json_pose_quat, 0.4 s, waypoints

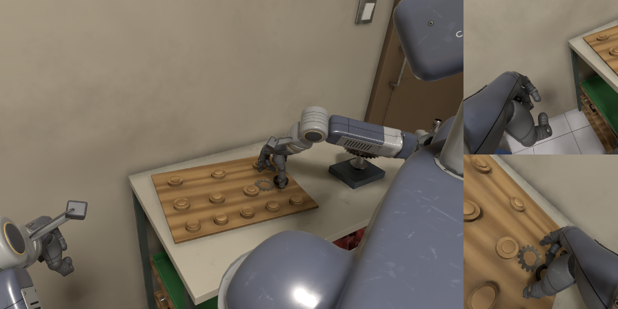R 506 -262 856, 0 0 -100, 99 -16 0, 60, tips 15 -1 125, 20 96 127, 5 52 103, -10 40 66, -21 39 60. L 502 302 912, 6 -33 -94, -98 15 -11, 11, tips 17 -28 107, 18 -65 108, 6 -44 74, -10 -40 66, -21 -39 60. Base. Camera -21 383 1405, 63 -58 -51, -66 -75 4
{"right": {"position": [0.506, -0.262, 0.856], "rotation": [0.000, -0.761, -0.649, 0.002], "gripper": 0.060, "thumb": [0.015, -0.001, 0.125], "index": [0.020, 0.096, 0.127], "middle": [0.005, 0.052, 0.103], "ring": [-0.010, 0.040, 0.066], "little": [-0.021, 0.039, 0.060]}, "left": {"position": [0.502, 0.302, 0.912], "rotation": [0.086, 0.635, -0.754, 0.146], "gripper": 0.011, "thumb": [0.017, -0.028, 0.107], "index": [0.018, -0.065, 0.108], "middle": [0.006, -0.044, 0.074], "ring": [-0.010, -0.040, 0.066], "little": [-0.021, -0.039, 0.060]}, "base": [0.000, 0.000, 0.000]}

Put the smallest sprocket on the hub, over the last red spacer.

{"right": {"gripper": 0.072, "thumb": [0.015, -0.013, 0.122], "index": [0.015, 0.105, 0.124], "middle": [0.006, 0.044, 0.074], "little": [-0.021, 0.039, 0.059]}, "left": {"index": [0.018, -0.066, 0.108]}}
